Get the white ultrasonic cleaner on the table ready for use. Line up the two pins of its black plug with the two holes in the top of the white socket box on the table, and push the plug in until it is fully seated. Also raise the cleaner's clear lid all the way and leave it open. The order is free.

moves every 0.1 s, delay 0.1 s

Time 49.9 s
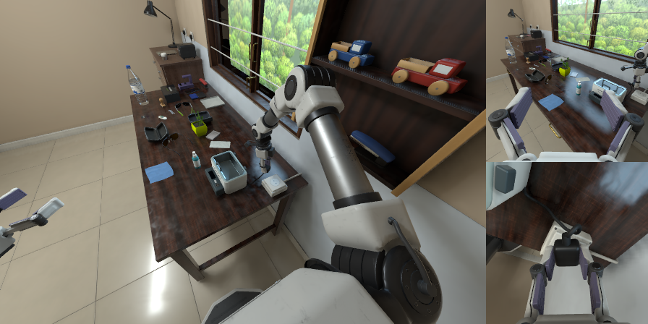C546 R528654390517598492549499587035e538540349 L381582301521507597598502479096e360535183

R509499494500480500500
R509499494500479499500
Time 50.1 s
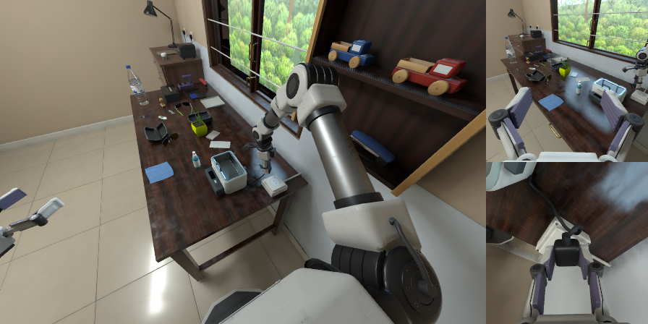C546 R529655389518598494536499593035e539539348 L381582301521507597598502479096e360535183

R509499494500479499500
R509500494499480499500
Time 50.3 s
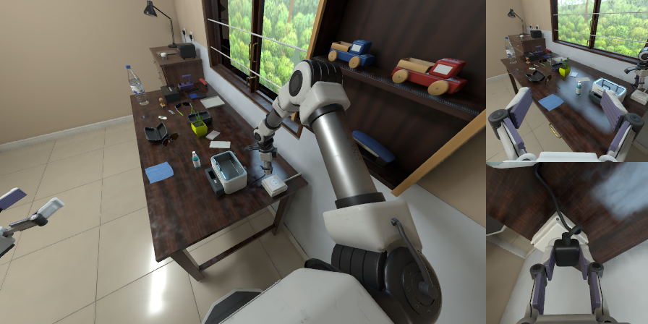C546 R531655388520598497522499598035e540537348 L381582301521507597598502479096e360535183

R509499494499480500500
R509499494500480500500
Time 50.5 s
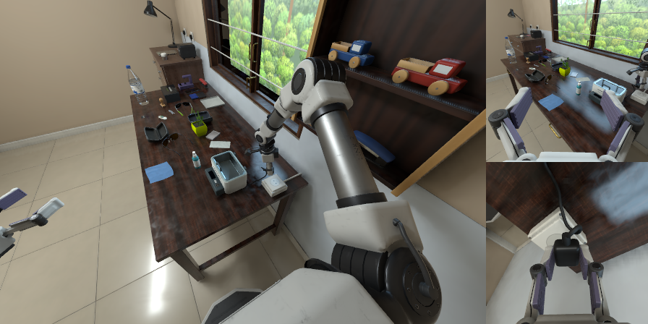C546 R532655387520598499508499600035e541536348 L381582301521507597598502479096e360535183

R509499493500479500500
R509500493500480500500
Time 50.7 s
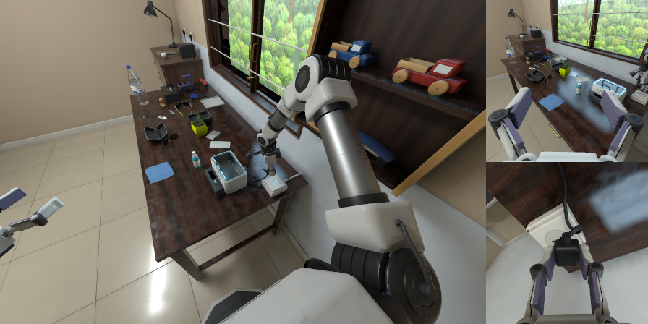C546 R534655386520598502494499600035e543535347 L381582301521507597598502479096e360535183

R509499493499480499500
R509499493499480499500
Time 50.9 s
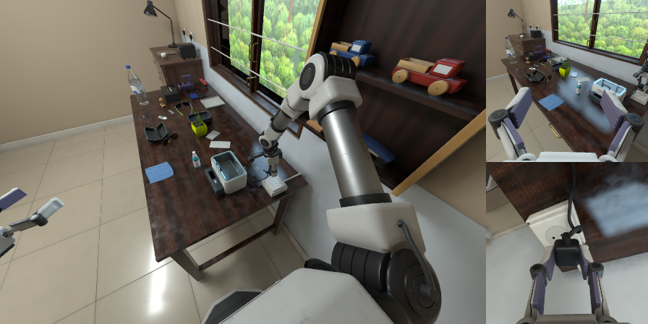C546 R535655385519598505480499598035e545534347 L381582301521507597598502479096e360535183

R509499494500480499500
R508499495500483500500
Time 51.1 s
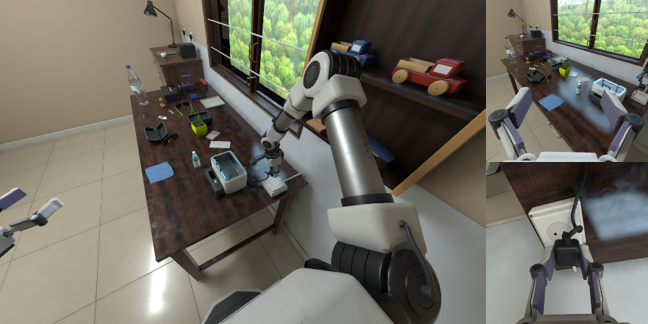C546 R537655383519598507466500594035e547533347 L381582301521507597598502479096e360535183

R506499496500488500500
hold
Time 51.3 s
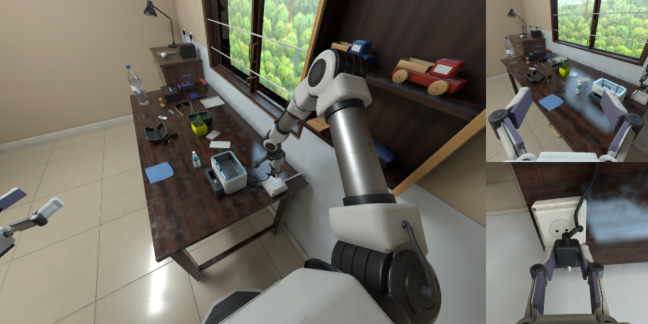C546 R538655383518598509456500590035e550532347 L381582301521507597598502479096e360535183

R502499498500498500500
hold
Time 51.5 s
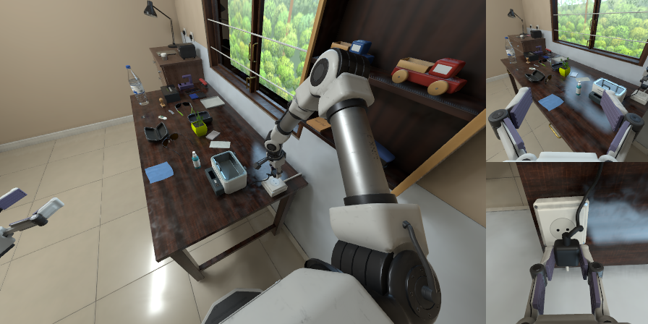C546 R539655383518598510453500588035e551532347 L381582301521507597598502479096e360535183

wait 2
R502506497500499500500
R503512495
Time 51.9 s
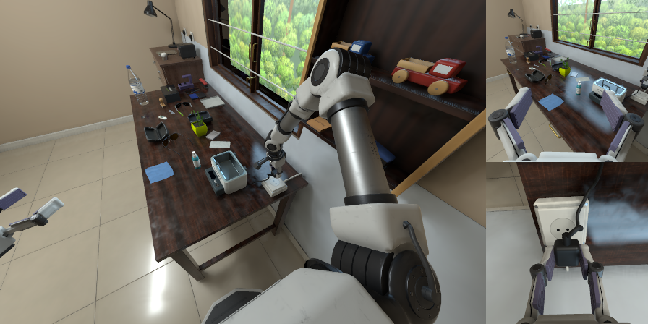C546 R539655383518598510453500588035e551532346 L381582301521507597598502479096e360535183

R503516494500498500500
R502514495
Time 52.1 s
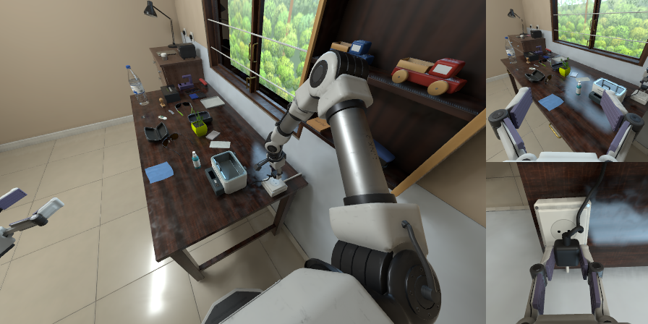C546 R539657382518598510452500588035e551534347 L381582301521507597598502479096e360535183

R502513497
R502511498
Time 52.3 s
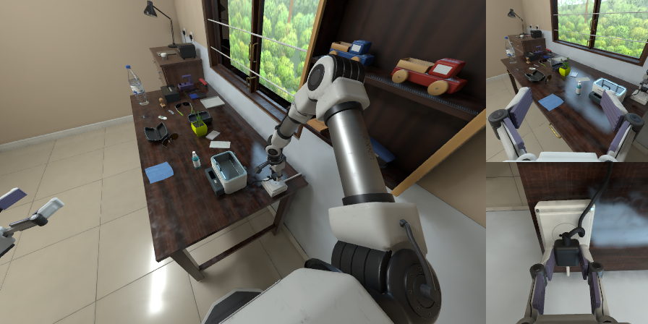C546 R539660381517598510451500587035e550535348 L381582301521507597598502479096e360535183

R501511499
R501512499
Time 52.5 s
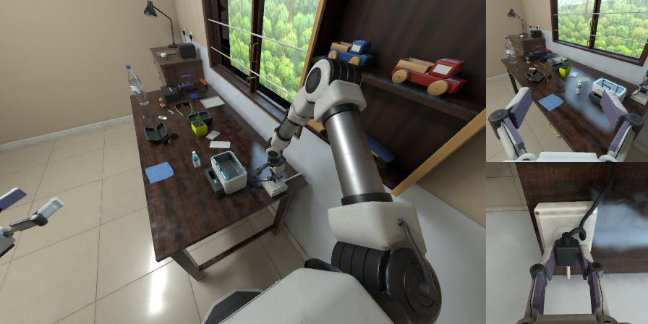C546 R540662381517598510451500587035e550537349 L381582301521507597598502479096e360535183

R502515499
R502516499
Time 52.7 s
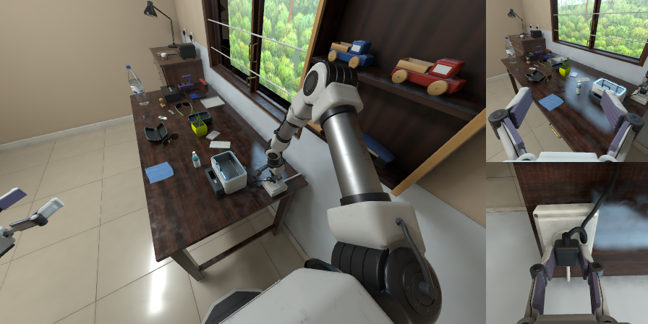C546 R539664381517598510451499587035e549539350 L381582301521507597598502479096e360535183

R502519499
R502520499499500500500
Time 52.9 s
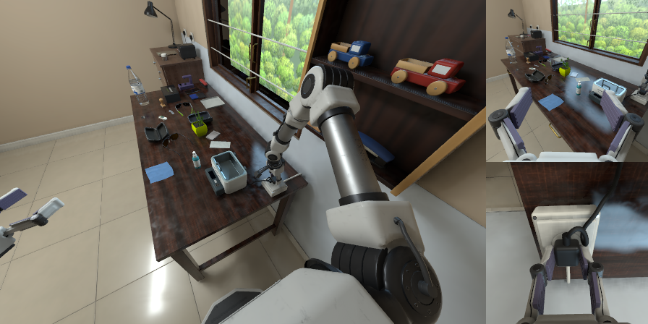C546 R540666382517598511451499587035e548541351 L381582301521507598598502479096e360535184

R502520499
R502519499
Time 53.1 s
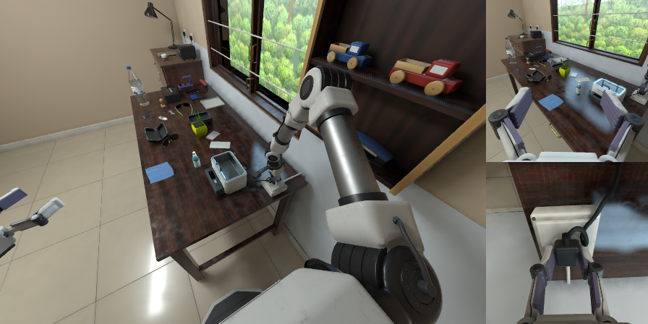C546 R539667383517598512452498587035e548542352 L381582302521507598598502479096e360535185

R501502502499500500500
hold
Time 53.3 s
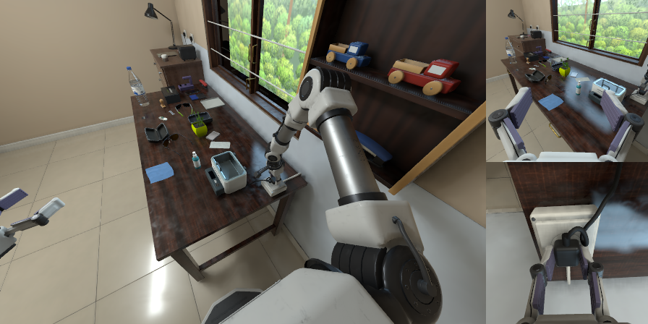C546 R539667383517598512452498588035e548542353 L381582302521507598598502479096e360534186

hold
R500502502
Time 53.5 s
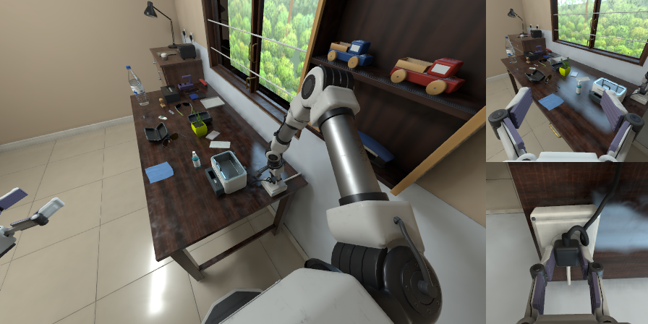C546 R539666382516598510452499588035e549541351 L381582302521507597598502479096e360534184

R500502502
hold
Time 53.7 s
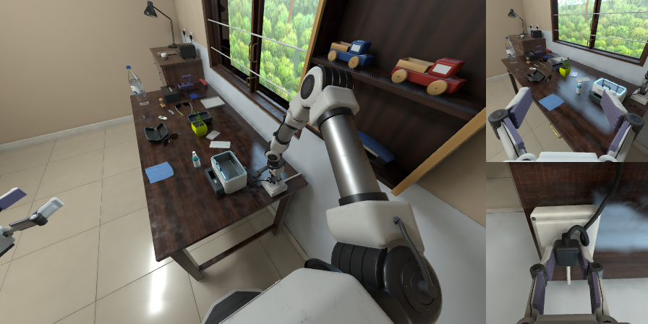C546 R540666382517598510452499588035e548541351 L381582301521507598598502479096e360534184

R501501501
R501500501
